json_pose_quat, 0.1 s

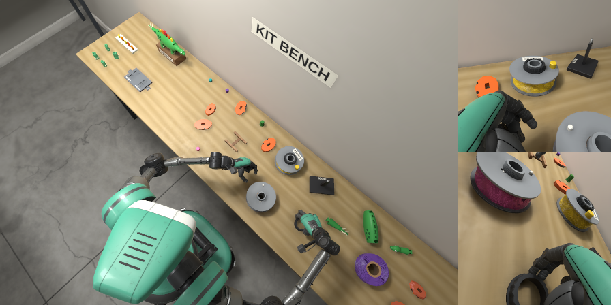R 533 -348 17, -1 0 -100, 49 87 0, 55, tips 15 12 124, 24 82 125, 6 83 125, -10 40 65, -21 39 59. L 525 -22 79, -5 -61 -79, -100 6 2, 29, tips 15 -16 124, 15 -77 125, 6 -43 74, -10 -40 66, -21 -39 59. Base. Camera 235 -178 1228, 25 26 -93, 70 -72 -1
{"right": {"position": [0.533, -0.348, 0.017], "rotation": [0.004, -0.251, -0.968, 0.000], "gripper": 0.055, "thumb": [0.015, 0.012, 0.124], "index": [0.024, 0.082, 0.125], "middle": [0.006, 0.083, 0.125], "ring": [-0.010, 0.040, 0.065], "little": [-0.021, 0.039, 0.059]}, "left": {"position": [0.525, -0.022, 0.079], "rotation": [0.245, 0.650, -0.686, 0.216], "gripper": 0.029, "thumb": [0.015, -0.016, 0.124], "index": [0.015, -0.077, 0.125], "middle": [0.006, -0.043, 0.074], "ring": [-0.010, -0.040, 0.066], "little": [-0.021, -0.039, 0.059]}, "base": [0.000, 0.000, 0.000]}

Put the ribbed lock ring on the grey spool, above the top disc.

{"right": {"gripper": 0.038, "thumb": [0.019, 0.053, 0.112], "index": [0.022, 0.061, 0.121], "middle": [0.005, 0.062, 0.119], "ring": [-0.010, 0.040, 0.063], "little": [-0.021, 0.039, 0.056]}, "left": {"middle": [0.006, -0.044, 0.075]}}
